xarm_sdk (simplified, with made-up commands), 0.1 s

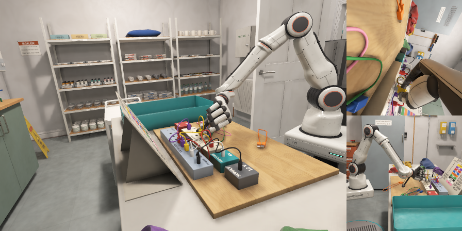R 627 -236 93, 90 -15 -41, 21 97 9, 0, tips 21 53 176, 23 82 178, 10 64 89, -15 60 79, -31 60 72. Base. Camera 1134 312 388, -53 -80 -29, -82 57 -6
arm.set_servo_cartesian([626.8, -235.6, 93.4, 167.3, 65.2, 156.4])
arm.set_gripper_position(0)
arm.move_thumb(21.3, 52.8, 176.4)
arm.move_index(22.9, 82.2, 177.5)
arm.move_middle(9.6, 63.6, 88.7)
arm.move_ring(-14.5, 60.5, 79.4)
arm.move_little(-31.3, 59.9, 72.0)
base.move(0.0, 0.0, 0.0)

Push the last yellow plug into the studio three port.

arm.set_servo_cartesian([626.5, -235.7, 88.6, 167.3, 65.3, 156.4])
arm.move_thumb(23.2, 70.4, 170.6)
arm.move_index(25.4, 65.6, 171.7)
arm.move_middle(9.5, 63.6, 88.5)
arm.move_ring(-14.9, 60.8, 79.2)
arm.move_little(-30.7, 59.8, 71.9)
base.move(0.1, 0.0, 0.0)
